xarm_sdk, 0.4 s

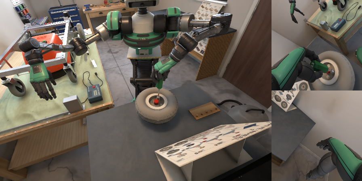R 584 -435 281, 0 0 -100, 89 46 0, 95, tips 15 -8 124, 21 102 126, 4 102 125, -12 103 122, -27 100 104. L 474 106 256, 0 0 -100, -19 98 0, 24, tips 15 -27 124, 24 -66 125, 7 -66 125, -10 -43 56, -22 -42 51. Base. Camera 1016 50 690, -72 -11 -69, -8 99 -7
right.set_servo_cartesian([583.9, -435.1, 281.3, 179.8, -0.1, 117.5])
right.set_gripper_position(843)
right.move_thumb(15.1, -8.4, 123.9)
right.move_index(20.8, 101.8, 125.5)
right.move_middle(4.1, 101.8, 125.2)
right.move_ring(-12.3, 102.7, 121.6)
right.move_little(-27.4, 100.5, 104.4)
left.set_servo_cartesian([473.6, 105.6, 256.0, 180.0, 0.2, -169.2])
left.set_gripper_position(214)
left.move_thumb(15.3, -26.8, 124.4)
left.move_index(23.7, -66.3, 125.4)
left.move_middle(6.6, -65.6, 125.4)
left.move_ring(-10.4, -42.9, 55.7)
left.move_little(-21.9, -41.6, 50.6)
base.move(0.0, 0.0, 0.0)

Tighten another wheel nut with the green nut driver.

right.set_servo_cartesian([583.7, -435.9, 281.1, 179.8, -0.1, 117.5])
right.set_gripper_position(844)
right.move_thumb(14.8, -9.4, 124.2)
right.move_index(20.9, 102.4, 124.9)
right.move_middle(4.1, 101.6, 125.2)
right.move_little(-27.8, 101.9, 103.6)
left.set_servo_cartesian([472.3, 103.5, 255.6, 180.1, 0.3, -219.5])
left.set_gripper_position(85)
left.move_thumb(16.3, -40.0, 120.6)
left.move_index(22.5, -58.6, 123.5)
left.move_middle(6.4, -58.9, 123.0)
left.move_ring(-10.6, -43.1, 55.5)
left.move_little(-21.5, -41.6, 50.5)
